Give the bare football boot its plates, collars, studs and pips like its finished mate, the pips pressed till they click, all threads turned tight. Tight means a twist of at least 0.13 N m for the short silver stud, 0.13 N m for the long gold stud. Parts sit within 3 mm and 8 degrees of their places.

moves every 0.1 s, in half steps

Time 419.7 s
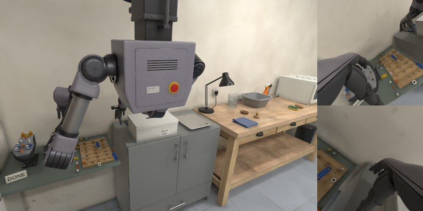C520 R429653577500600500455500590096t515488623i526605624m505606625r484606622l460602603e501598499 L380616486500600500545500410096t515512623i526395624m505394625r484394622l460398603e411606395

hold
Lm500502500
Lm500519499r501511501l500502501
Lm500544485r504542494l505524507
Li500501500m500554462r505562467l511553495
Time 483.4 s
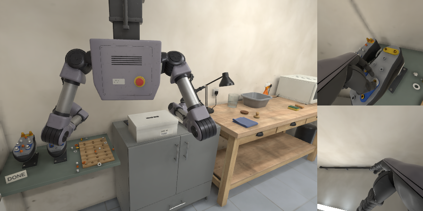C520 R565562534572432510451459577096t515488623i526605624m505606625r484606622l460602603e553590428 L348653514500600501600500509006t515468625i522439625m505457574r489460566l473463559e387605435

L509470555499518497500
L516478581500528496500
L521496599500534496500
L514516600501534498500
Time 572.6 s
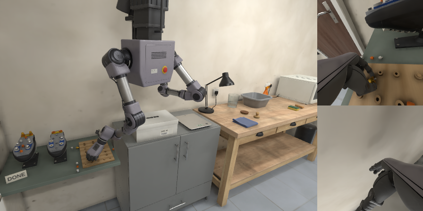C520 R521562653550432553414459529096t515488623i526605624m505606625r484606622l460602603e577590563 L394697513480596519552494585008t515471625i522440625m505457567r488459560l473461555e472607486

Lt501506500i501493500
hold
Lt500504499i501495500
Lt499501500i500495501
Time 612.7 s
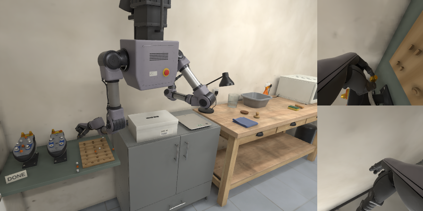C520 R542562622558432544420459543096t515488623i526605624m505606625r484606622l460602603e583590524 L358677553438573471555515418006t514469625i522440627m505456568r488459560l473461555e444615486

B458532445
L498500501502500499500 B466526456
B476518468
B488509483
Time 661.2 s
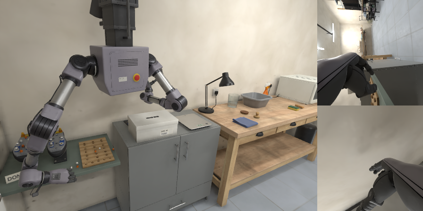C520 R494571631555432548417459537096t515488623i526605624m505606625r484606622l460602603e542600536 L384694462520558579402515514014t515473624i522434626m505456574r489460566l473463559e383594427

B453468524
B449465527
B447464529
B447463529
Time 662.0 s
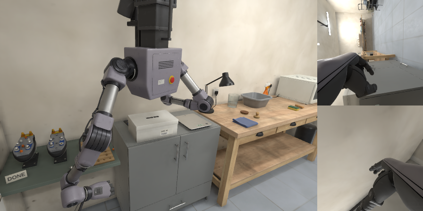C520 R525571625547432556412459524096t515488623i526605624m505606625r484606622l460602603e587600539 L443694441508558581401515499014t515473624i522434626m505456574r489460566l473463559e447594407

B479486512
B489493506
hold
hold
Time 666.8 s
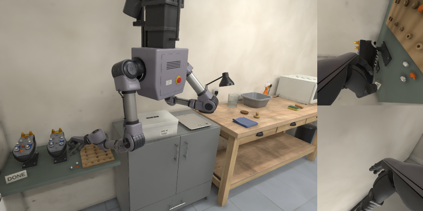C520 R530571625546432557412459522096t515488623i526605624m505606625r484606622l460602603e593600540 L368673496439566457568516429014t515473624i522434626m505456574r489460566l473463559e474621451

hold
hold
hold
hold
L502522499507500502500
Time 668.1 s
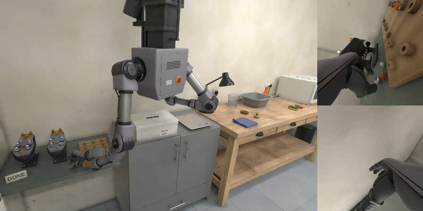C520 R530571625546432557412459522096t515488623i526605624m505606625r484606622l460602603e593600540 L368697494435572476564535431014t515473624i522434626m505456574r489460566l473463559e462621445

L497520499
L497510499502500499500
L496506500
L497504499
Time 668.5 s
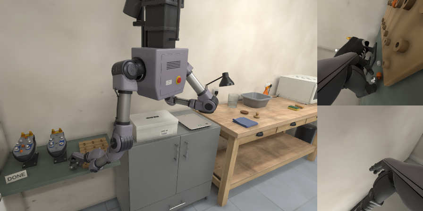C520 R530571625546432557412459522096t515488623i526605624m505606625r484606622l460602603e593600540 L367699494435572477564535432013t514473624i522434626m505456574r489460566l473463559e460621446

hold
Lt502500501
hold
L500502500498500501500
L497502503487496499500t503502501
L495504508475490497500
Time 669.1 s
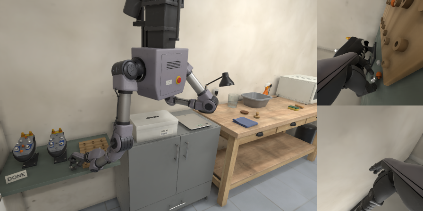C520 R530571625546432557412459522096t515488623i526605624m505606625r484606622l460602603e593600540 L367699494435571473564532431012t515472625i522434626m505456574r489460566l473463559e460621448

L493504509468488495500
L491506505470490494500t502502500
L494504500481492496500
L497504497493496498500
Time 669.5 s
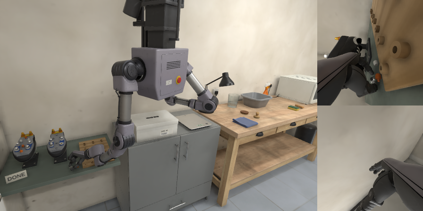C520 R530571625546432557412459522096t515488623i526605624m505606625r484606622l460602603e593600540 L366699495440566455570517431014t516474625i522434626m505456574r489460566l473463559e461623457

L499502496
Lt501501500
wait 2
Lt500497500i500504500
Lt499496500i499505500
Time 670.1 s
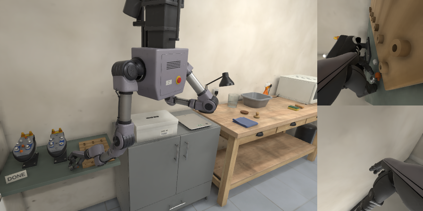C520 R530571625546432557412459522096t515488623i526605624m505606625r484606622l460602603e593600540 L366699495441566454571516431013t516473624i522434626m505456574r489460566l473463559e460623457

Lt500495500i500505500
L497500499t500496500i500505500
Lt500496500i500506500
Lt500497499i500504498
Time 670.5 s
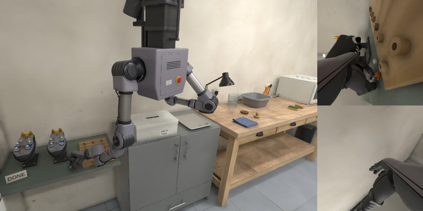C520 R530571625546432557412459522096t515488623i526605624m505606625r484606622l460602603e593600540 L365700494440566454571516431007t515469625i522439626m505456574r489460566l473463559e460623457

Lt501495498i500506497m500500497r500500497l500500498
Lt501494498i500505498
Lt501492498i499507498m500500497r500500497l500500497
Li499507499m500500497r500500497
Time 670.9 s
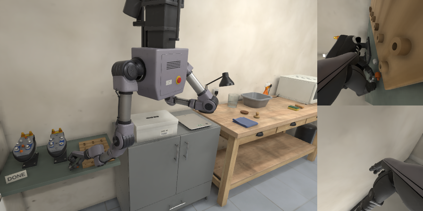C520 R530571625546432557412459522096t515488623i526605624m505606625r484606622l460602603e593600540 L365700494440566454571516431005t515469624i522440625m505456571r489460563l473463557e460623457

hold
Lm500500497r500499498l500499498
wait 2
Lm500500499r500499499l500499499
hold
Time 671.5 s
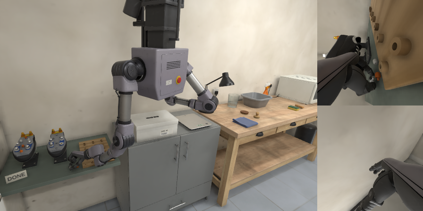C520 R530571625546432557412459522096t515488623i526605624m505606625r484606622l460602603e593600540 L365700494440566454571516431005t514468624i522440626m505456566r488458559l473461554e460623457

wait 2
L501498502
L503494501
L503488503
L506482504
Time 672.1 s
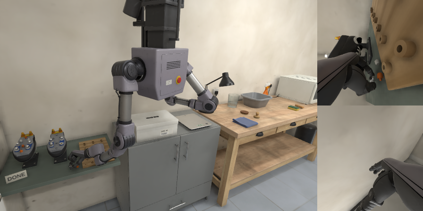C520 R530571625546432557412459522096t515488623i526605624m505606625r484606622l460602603e593600540 L366698495440566455571516431005t514468624i522440626m505456566r488458559l473461554e461623457

L511468506496502501500
L514450509490502502500
L518430512476504505500t502494499i499508497
L519416516462506508500
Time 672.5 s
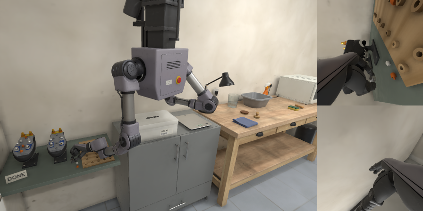C520 R530571625546432557412459522096t515488623i526605624m505606625r484606622l460602603e593600540 L368688496438561450569512429005t514468624i522440626m505456566r488458559l473461554e468623456

L517414517450508509500
L510420515441508508500
L505430513435506504500t502492498i499506498
L502442510434506502500
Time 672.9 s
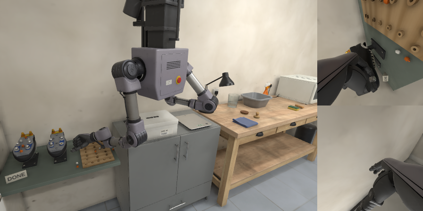C520 R530571625546432557412459522096t515488623i526605624m505606625r484606622l460602603e593600539 L371668499433531433565480426006t515469625i521441626m505456566r488458559l473461554e476623463

L497448510431506499500t502494499i499504499
L494460507432506496500m500500501
L491464505431504494500r500501501
L493470503434504491500l500501501
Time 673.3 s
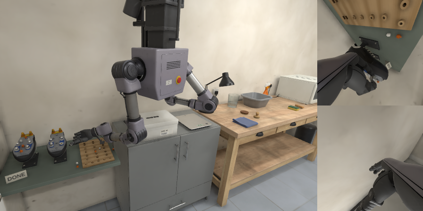C520 R530571625546432557412459522096t515488623i526605624m505606625r484606622l460602603e593600540 L370658500430498428561445443006t515469625i522440626m505456567r488459560l473461554e475623472

L491474504435502487500
L490476502433502483500
L487478501437502482500
L487482499438502479500
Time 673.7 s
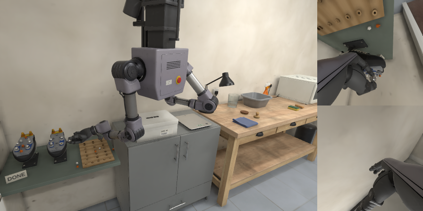C520 R530571625546432557412459522096t515488623i526605624m505606625r484606622l460602603e593600540 L367652501427474437551418475006t515469625i522440626m505456567r489459560l473462555e471623477

L487484499437500475500
L487484499438500473500
L487488499441500469500
L488490496442500467500
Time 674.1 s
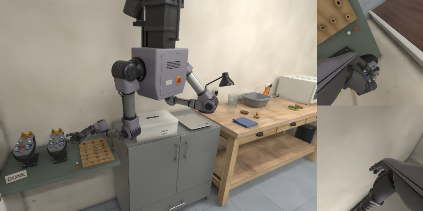C520 R530571625546432557412459522096t515488623i526605624m505606625r484606622l460602603e593600540 L364649501420465451532406515006t515469625i522440626m505456567r488459560l473462555e466623481

L486490497443500464500
L487492499444502462500
L487492499445502459500t501494499i500507498
L486494497447502458500t501493498
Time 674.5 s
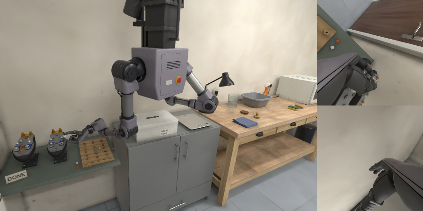C520 R530571625546432557412459522096t515488623i526605624m505606625r484606622l460602603e593600540 L361648501410472466506415552006t515469625i522440626m505456567r488459560l473462555e462623484

L486496497451502457500r500499499l500499499
L487498499452502454500m500500499
L487502499456502453500
L485504499455502451500
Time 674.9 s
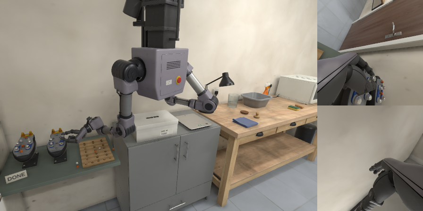C520 R530571625546432557411459522096t515488623i526605624m505606625r484606622l460602603e593600540 L358649501404495474482441578005t515468624i522440626m505456567r488458559l473461554e458622487

L484508498456504448500
L485512499461504449500
L489514500471504458500
L494514500480502469500
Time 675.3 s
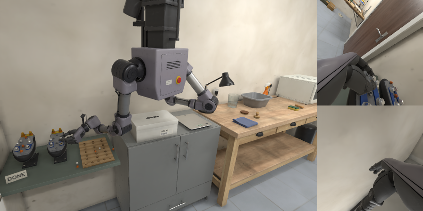C520 R530571625546432557412459522096t515488623i526605624m505606625r484606622l460602603e593600540 L355652501405520475470471591005t515468624i522440626m505456566r488458559l473461554e452621489

L496514500486502480500t501494499
L497514499491502488500t501495499i500506498
L500510500498500494500m500500501
Lr500501501l500501501
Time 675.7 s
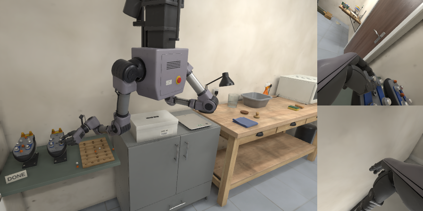C520 R530571625546432557412459522096t515488623i526605624m505606625r484606622l460602603e593600540 L355655501407527474468478592005t515469625i522440626m505456567r488458559l473461554e450621490

L501500502500500500500
hold
L500500500
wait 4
L498500501
hold
hold
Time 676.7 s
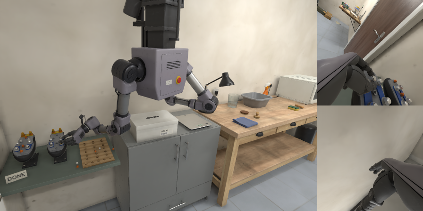C520 R530571625546432557412459522096t515488623i526605624m505606625r484606622l460602603e593600540 L354655501407527474468478592005t515469625i522440626m505456567r488459560l473462555e450621491

hold
L498506501497500499500
L498510501494500500500
L498510501
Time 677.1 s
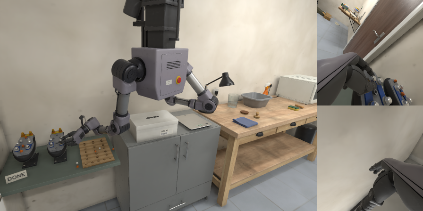C520 R530571625546432557412459522096t515488623i526605624m505606625r484606622l460602603e593600540 L354656501407526474468481593005t515469625i522440626m505456567r489459560l473462555e449620491

L500510500
L502508499
L500506500
L500508500
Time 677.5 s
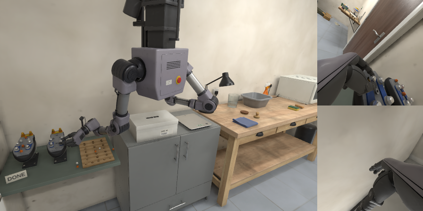C520 R530571625546432557412459522096t515488623i526605624m505606625r484606622l460602603e593600540 L354658501407526474468481593005t515469625i522440626m505456567r489459560l473462555e449620492

L500508500
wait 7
L503500501
hold
hold
Lt501496499i500504499
Lt500499500i500501500
Lt500501500i500499500
hold
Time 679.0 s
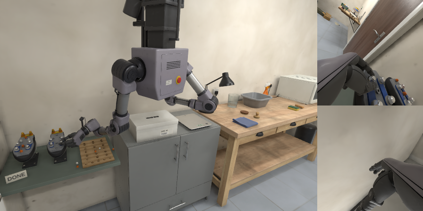C520 R530571625546432557412459522096t515488623i526605624m505606625r484606622l460602603e593600540 L354658501407526474468481593006t515469625i522440626m505456567r488459560l473462555e448620492

Lt500501500
Lt500501500i500499500
Lt500503500i500497500
Lt500504500i500495500
Lt500502500m500500501r500500501l500500501
Li500498500m500500504r500501503l500501503
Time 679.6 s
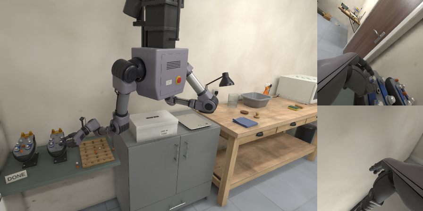C520 R530571625546432557412459522096t515488623i526605624m505606625r484606622l460602603e593600540 L354658501407526474468481593013t515473625i522435626m505456568r489459561l473462555e449620492

Lm500500505r500501504l500501503
Lm500500505r500500504l500500503
L502498499t500499500l500500502
L504492500
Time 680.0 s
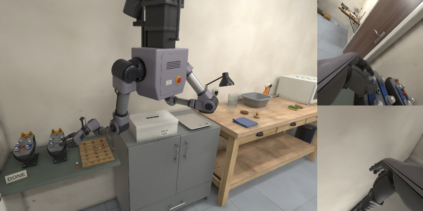C520 R530571625546432557412459522096t515488623i526605624m505606625r484606622l460602603e593600540 L355658501407526474468481593013t515473625i522434626m505457573r489460565l473462559e449620492

L509488501r500500501
L526482494
L540478487503498503500
L541488484517488517500
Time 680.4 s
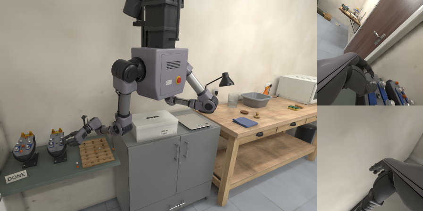C520 R530571625546432557412459522096t515488623i526605624m505606625r484606622l460602603e593600540 L360655500407526473468480593012t515472625i522434626m505456574r489460566l473463559e455622489

L528498489532476533500
L518502495538470543500
L514504497539468545500
L516506496538468543500
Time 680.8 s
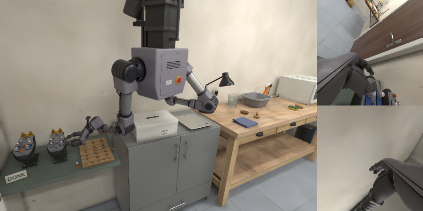C520 R530571625546432557412459522096t515488623i526605624m505606625r484606622l460602603e593600540 L364654498408510462462452579012t515472625i522434626m505456574r489460566l473463559e456621491

L514506497539468541500
L511506496540466542500
L507504497538466543500
L507504497536464544500
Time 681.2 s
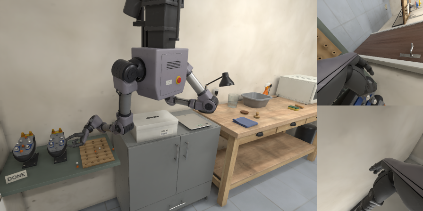C520 R530571625546432557412459522096t515488623i526605624m505606625r484606622l460602603e593600540 L368655496421496439468418548012t515472625i522434626m505456574r489460566l473463559e454621493

L508504499536462544500
L507504497536464542500
L507502497536462542500
L505502496534462543500
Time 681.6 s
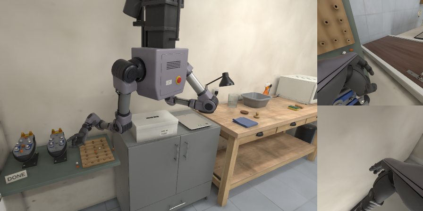C520 R530571625546432557412459522096t515488623i526605624m505606625r484606622l460602603e593600540 L370655495443493418488402517012t515472625i522434626m505456574r489460566l473463559e452620494

L506502498534460543500
L505502496534458543500
L505502496533458541500
L505502496532458539500
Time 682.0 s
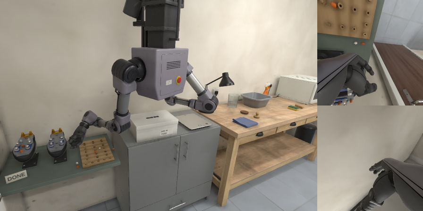C520 R530571625546432557412459522096t515488623i526605624m505606625r484606622l460602603e593600540 L372656493472501404517402494012t515472625i522434626m505456574r489460566l473463559e450620494

L505500496532458539500
L504500494530456540500
L503500492530456540500
L505500492530454540500
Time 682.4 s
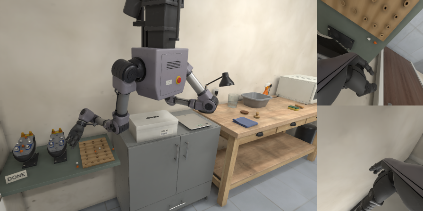C520 R530571625546432557412459522096t515488623i526605624m505606625r484606622l460602603e593600540 L374657492500520402549415483012t515472625i522434626m505456574r489460566l473463559e448620491

L505500492529454536500
L505502492529452536500
L505500492529452536500
L505500492529450536500
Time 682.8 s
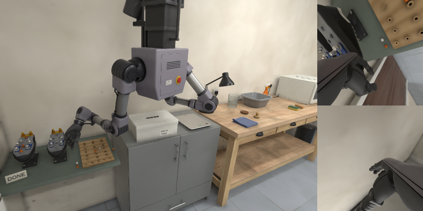C520 R530571625546432557412459522096t515488623i526605624m505606625r484606622l460602603e593600540 L377658491524544413575435488012t515472625i522434626m505456574r489460566l473463559e448621486

L506502489528450534500
L506502489528448532500
L506502489528446532500
L506502489527448530500
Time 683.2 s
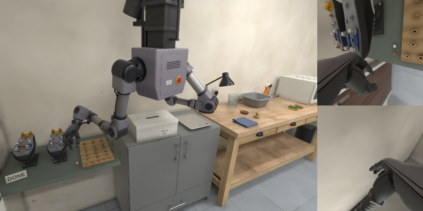C520 R530571625546432557412459522096t515488623i526605624m505606625r484606622l460602603e593600540 L379659489540568438589456509012t515472625i522434626m505456574r489460566l473463559e448622479

L508504488526448528500
L510504487525446527500
L509506486525444527500
L508506488525444525500
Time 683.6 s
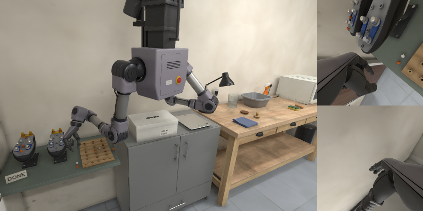C520 R530571625546432557412459522096t515488623i526605624m505606625r484606622l460602603e593600540 L380661488543584465589469534012t515472625i522434626m505456574r489460566l473463559e450623470

L508508488524444523500
L510508487524442523500
L510510487524442523500
L511512489523440521500
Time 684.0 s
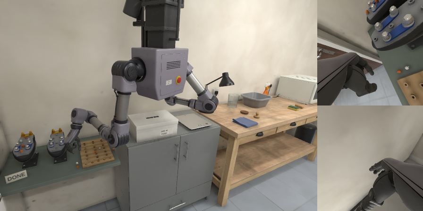C520 R530571625546432557412459522096t515488623i526605624m505606625r484606622l460602603e593600540 L382663487532595502570474567012t515472625i522434626m505456574r489460566l473463559e453623460

L510514492522442517500
L506514493518452512500
L504512494514464509500
L503510497509476507500
